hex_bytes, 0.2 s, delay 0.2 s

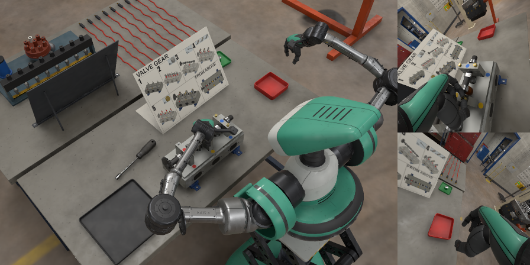R 363 1153 1266, 0 100 -1, -43 1 90, 22, tips 15 21 124, 16 72 125, 6 44 74, -10 40 66, -21 39 60. L 15 1252 915, 1 100 -1, -2 -1 -100, 0, tips 17 -35 105, 19 -55 108, 7 -45 63, -10 -42 57, -22 -41 51. Base. Camera 1404, -1 80 61, 100 2 0

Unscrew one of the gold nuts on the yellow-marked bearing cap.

800800800800800800C4780080080080080080080080080080080080080080080080380F7FF7FB8052D1FFF800800800800800800800800800800800800800800800800800800
